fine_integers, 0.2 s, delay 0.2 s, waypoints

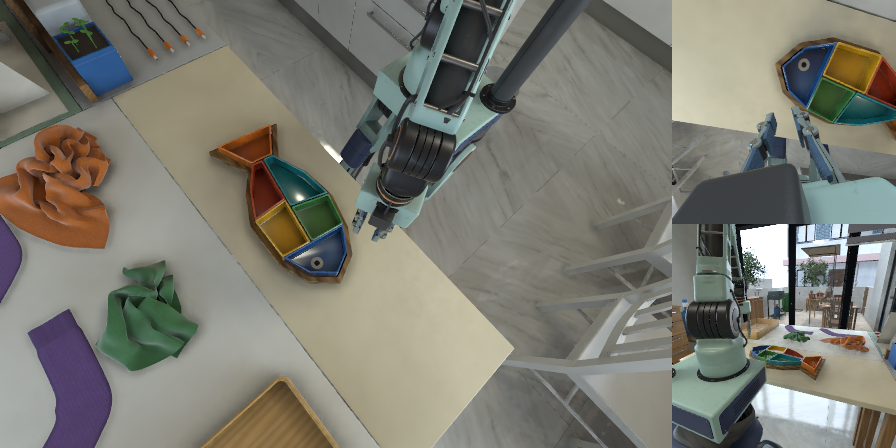R 393 184 971, 1 -4 -100, 46 -89 4, 30. Base. Camera 652 284 1576, -32 -23 -92, -76 65 10
39349,18360,97089,30157,7351,46,3000,0,0,0

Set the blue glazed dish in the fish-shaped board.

done
